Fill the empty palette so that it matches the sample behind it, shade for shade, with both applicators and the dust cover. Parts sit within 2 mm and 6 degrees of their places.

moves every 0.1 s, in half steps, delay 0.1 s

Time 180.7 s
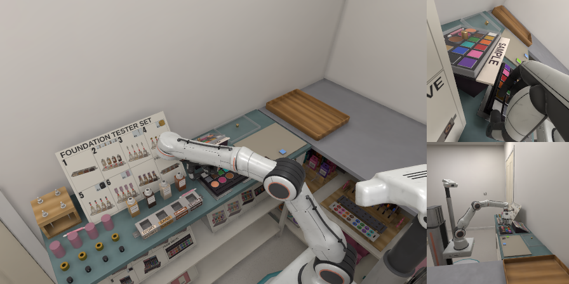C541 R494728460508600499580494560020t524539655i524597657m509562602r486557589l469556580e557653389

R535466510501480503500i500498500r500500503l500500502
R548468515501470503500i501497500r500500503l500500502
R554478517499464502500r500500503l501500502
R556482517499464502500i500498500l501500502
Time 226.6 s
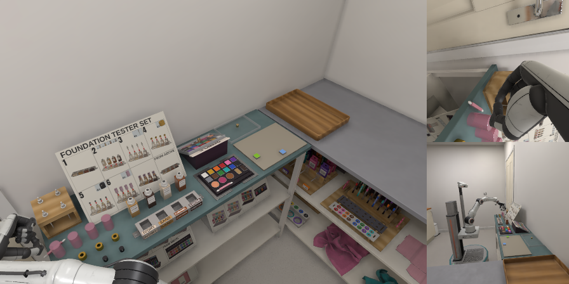C541 R364716370543579544429500570000t525553654i526580656m509562597r486559585l469557577e466655314

R510534498486490515500t500495501m500500507
R505538498494496508500m500500503r500501504l500501504
R503540499m500500503r500501502l500500502
R503534499m500500502r500500501
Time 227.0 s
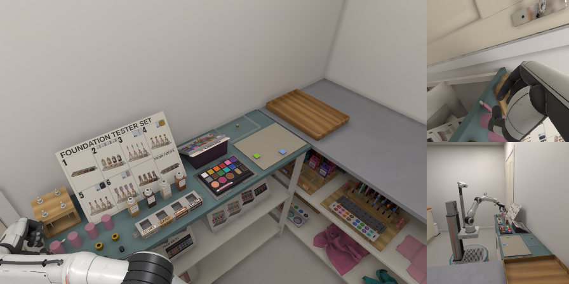C541 R365723369537584540426500567004t524548655i525585656m509562604r486557593l470556584e471652315

R503520499t500501500
Rl501500500
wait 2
R502500501
R502504501
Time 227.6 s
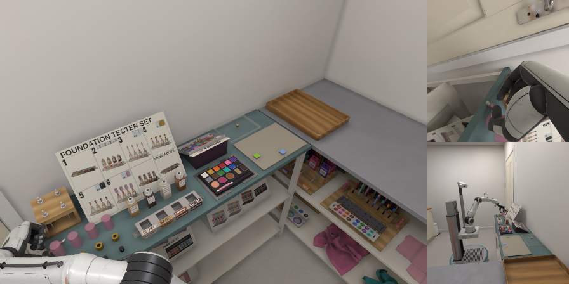C541 R365727369536584540426500567003t524549655i525586657m509561605r486557594l470555585e470652315

R504508500
R504508500
R503508499
R503510499
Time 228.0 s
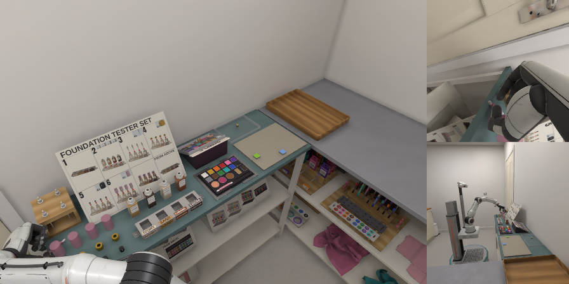C541 R365729370536584540426500567003t524549655i525586657m509561605r486557594l470555585e470652315

R503508499
hold
hold
R501498498t500501500
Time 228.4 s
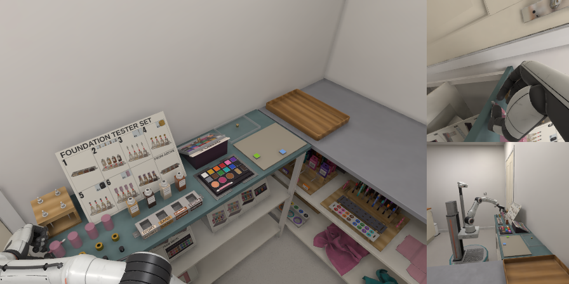C541 R365731369536584540426500567003t524549655i525586657m509561605r486557594l470555585e470652315

Rt500504500i501496500
hold
Rt500504500
Rt500503500i500496500
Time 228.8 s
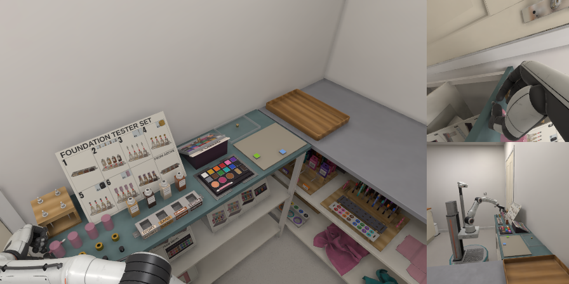C541 R365731369536584540426500567000t525553655i526582657m509561605r486557594l470555585e470652315

Rt500503500i500496500
Rt500503500i500496500
Rt500503500i501496500
Rt500504500i501496500
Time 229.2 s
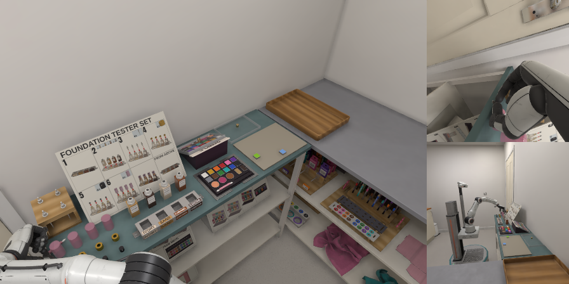C541 R365731369536584540426500567000t525556655i526579657m509562605r486557594l470555585e470652315

Rt500501498i500498498m500500499l500500499
Rt500504497i500496497m500500496r500500496l500501497
R503498499t501506496i501493495m500499495l501500496
R503494499m500500495r500500496l501501496
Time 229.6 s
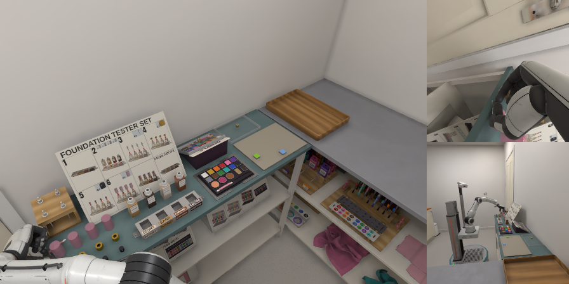C541 R365731369536584540426500567000t524556654i526578656m509562602r486557591l470556582e470652315

R503490499t501507497m500500495r500500496l501501496
R502488501m500500495r500500496
R502486501t501506497i501495498m500500496r500501496l500501497
R503484499m500500496r500501496l500501497
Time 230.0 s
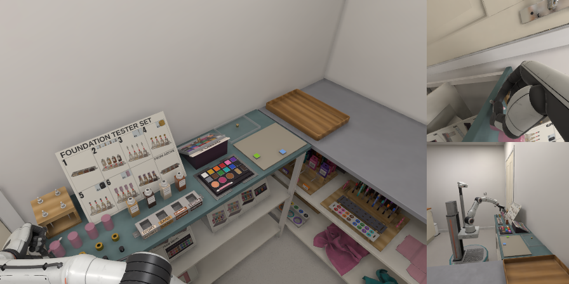C541 R365729369536584540426500567000t525558653i527575655m509561596r486557586l470557578e470652315

R501484498m500500496r500501496l500501497
R501488498i501495498m500500496r499501496l500501497
R503492499i500495498m500501497r499501497l500501497
Rm500501497r499501497
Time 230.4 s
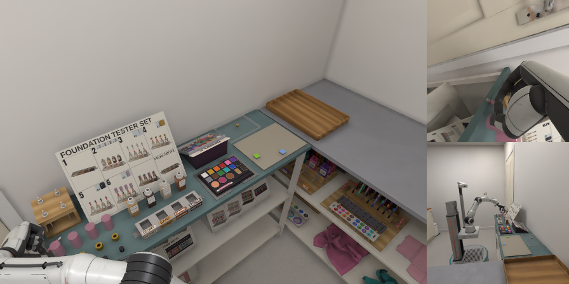C541 R364727369536584540426500567000t525558653i527575655m509562591r486558581l469558574e470652315

Rt500506498m500502498r500502498l500501498
Rt500504499i500497499m500501497r500502498l500501498
R502494501t500501500i501500500r500501498
R501478498t500494500i499506500m500499502r500499502l500499501
R501458498497498501500t499483501i498517501m500498511r500498509l501497508
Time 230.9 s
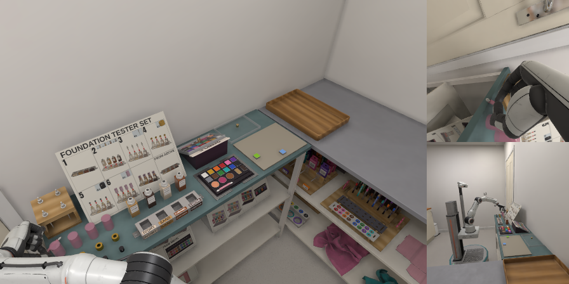C541 R364726369536584540426500567000t524558654i527576656m509563588r486560579l469560571e471652315

R504444497493494505500t499479500i497520501m500499512r500498509l500498508
R511446501488490512500t500481501i498518501l501497510
R516458503483488516500t500489501m500500508r500500503l501499506
R522474506479484516500t500496500r500500503l501498504
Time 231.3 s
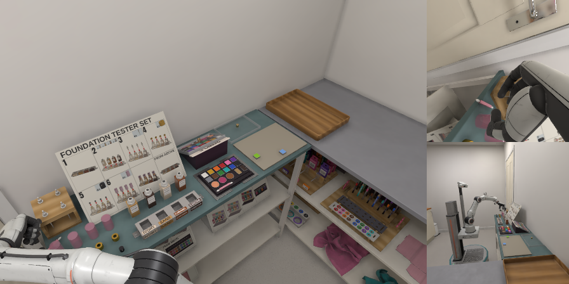C541 R365717369531587537423500564020t523538654i524595657m509562599r486558588l469557580e475649315

R523486507476482517500r500500503l501500502
R524490505475484519500r500500503
R525494503474484516500r500500503
R525498503474484516500
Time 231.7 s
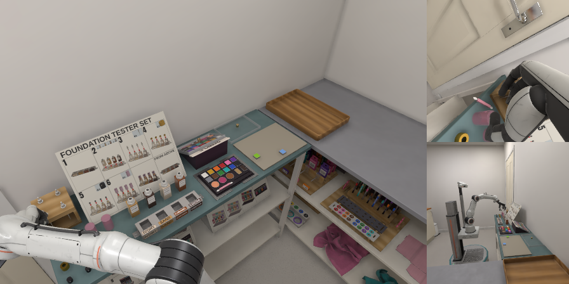C541 R368714369516596525416501554025t523534654i524599657m509561605r486557591l470555585e489642317

R526500506474484516500
R526502506473484514500
R522508506477486511500
R518512504482490509500
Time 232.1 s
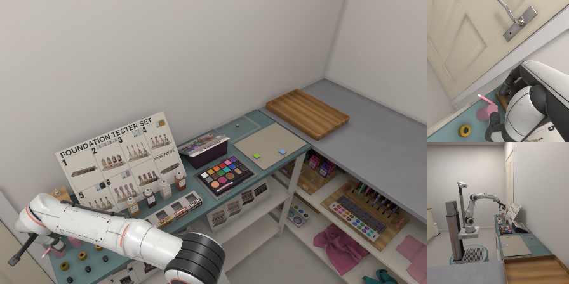C541 R372714369505600508409501542025t523534654i524599657m509561605r486557593l470555585e498639319

R512508503488494505500
hold
hold
hold
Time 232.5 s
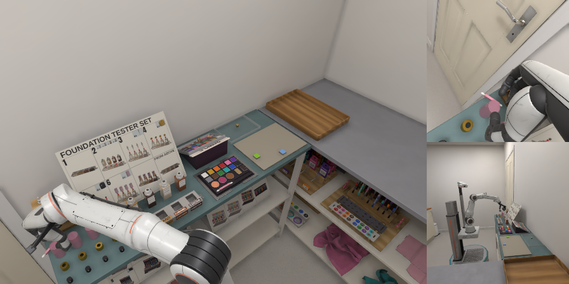C541 R374716369500600499407501537025t523534654i524599657m509561605r486557593l470555585e500639320

hold
R504504500
R504508500
R506508501
R506508501
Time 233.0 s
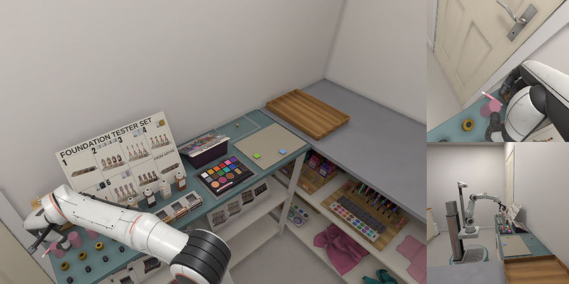C541 R374717369501600499407501537025t523534654i524599657m509561605r486557593l470555585e500639320

R504508500
R502510501
R502510501
R504510500
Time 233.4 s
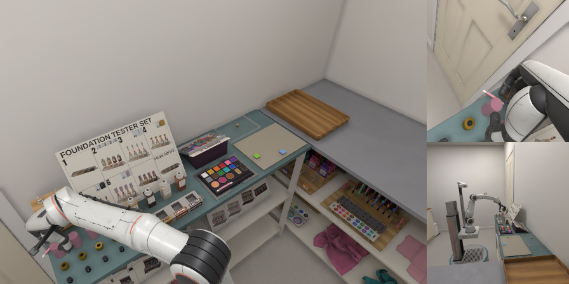C541 R374720370501600499407501538025t523534654i524599657m509561605r486557593l470555585e499639320

R504508500
R502508501
R502508501
hold
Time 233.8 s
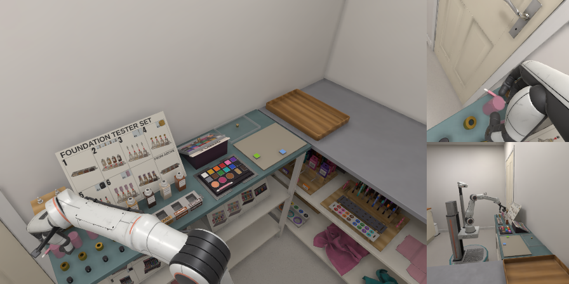C541 R375722370501600499407501538025t523534654i524599657m509561605r486557593l470555585e499639320

hold
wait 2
R503498499t501506500i500495500
hold
Ri500495500
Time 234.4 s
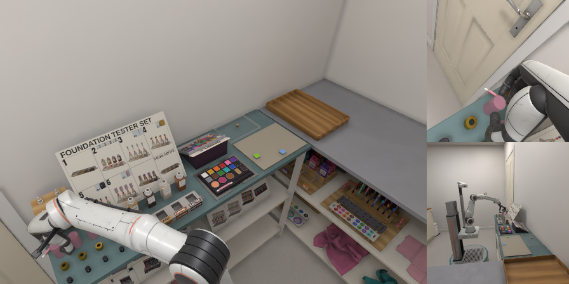C541 R375723370501600499407501538024t524535654i524599657m509561605r486557593l470555585e499639320

Ri501495500
Rt500501500i501494500
Rt500501500i500500499
Rt500502500
Rt500503500i500501499
Rt500504500
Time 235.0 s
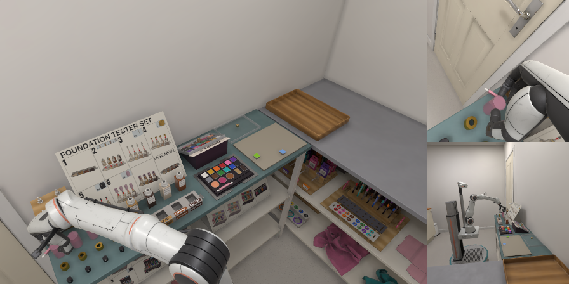C541 R375723370501600499407501538016t524541655i524594656m509561605r486557593l470555585e499639320

Rt500499500
Rt500502499i500496499m500500498r500500499l500500498
Rt500504498i501493498m500499495r500500496l501500496
Rt501506497i501492497
Rt501507497m500500495r500500496l501501496
Rt501507498m500500495r500500496l501501496
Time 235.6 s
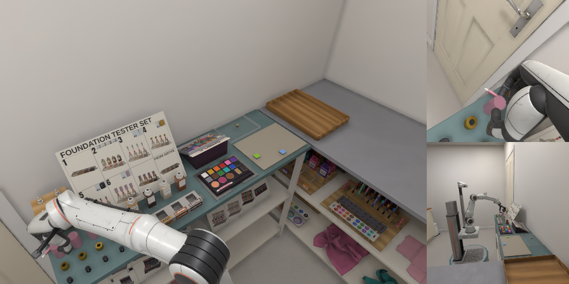C541 R375723370501600499407501538013t524542654i524592656m509560600r486557590l470556581e499639320

Rr500500496
Rm500500496r499501496l500501497
Rm500500496r499501496l500501497
hold
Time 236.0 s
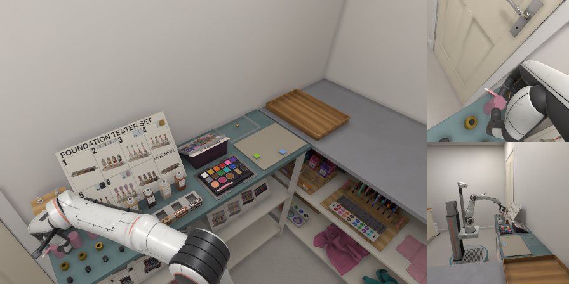C541 R375723370501600499407501538013t524543654i524592656m509561595r486558585l470557577e499639320

Rm500501496r500501496l500501497
hold
R505494498
R512486499m500502498r500502498l500501499
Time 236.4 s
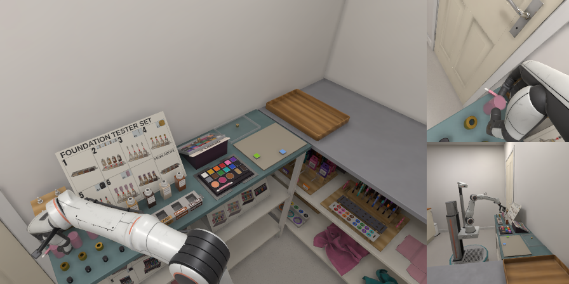C541 R375723370501600499407501538013t524543654i524592656m509562591r486558581l469558574e499639320

R519482498
R529486496t500504498i501491496r499502499l500501499
R536490495t500501499i502488495
R539492497t500501499
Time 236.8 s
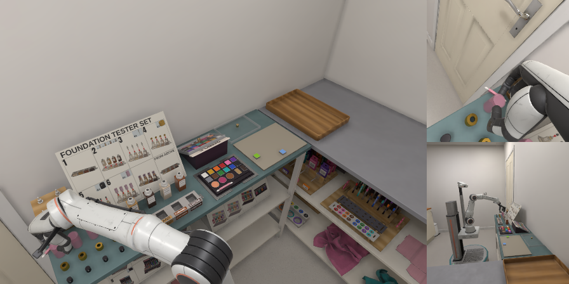C541 R377721369501600499407501537013t525548653i523600659m509564589r486560579l469559573e502638319

R543496499r500501500
R541502498t500501500
R533504501
R499496502500500500500
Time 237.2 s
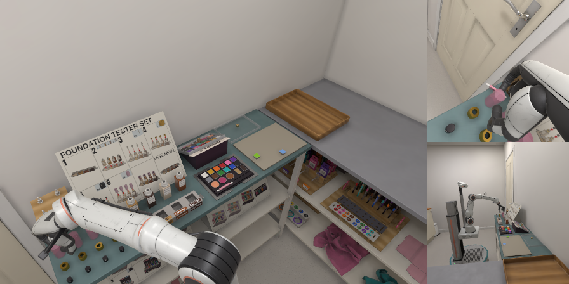C541 R381721368500600499407501536020t525549652i523617662m509564589r486561580l469560572e506637317

hold
hold
hold
hold
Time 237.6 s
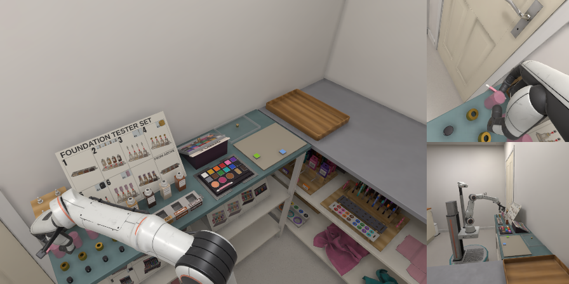C541 R379721368502600499406502535016t525549652i523609661m509564589r486561580l469560572e503638319

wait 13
Rr500500499l499500500
hold
hold
Rl501500500
hold
hold
hold
R505496503500504504500
R496496505500506504500t500497501i503478493m500500502r500500502l501499501
R493496505t499492501i501485494m500499508r500498506l502496504
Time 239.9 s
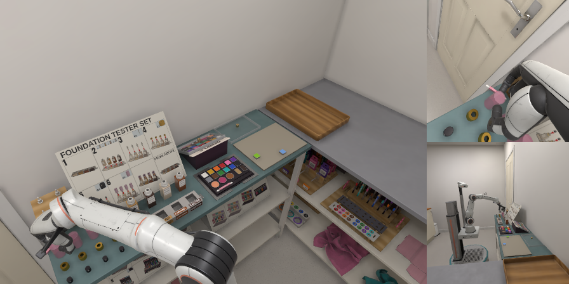C541 R378721368501600499407501536015t525549652i523607661m509564589r486561579l468560572e503638319

R495492506500504504500t499487502i500495496m500498511r500497511l502497510
R498482504t499488502i500498497m500500509r500498507l501497510
R502474501i500499498m499500509
R503470499r500500503
